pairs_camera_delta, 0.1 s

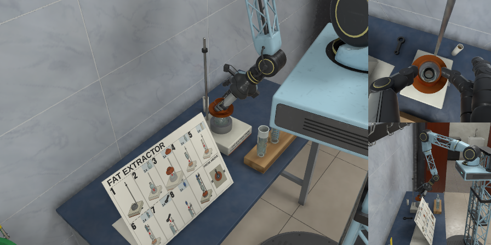R 152 -82 1385, -51 44 74, 43 -61 66, 45, tips 0 -36 175, 30 99 175, 0 33 178, -30 99 175. Camera 1033, -7 -76 -65

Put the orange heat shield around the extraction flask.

position x=+2 y=+23 z=+20 rotation rx=+0.1 ry=+0.0 rz=+0.1 grip=-14 thumb thumb_x=+0 thumb_y=+28 thumb_z=-10 index index_x=+0 index_y=+0 index_z=+0 middle middle_x=+0 middle_y=-41 middle_z=-17 ring ring_x=+0 ring_y=+0 ring_z=+0
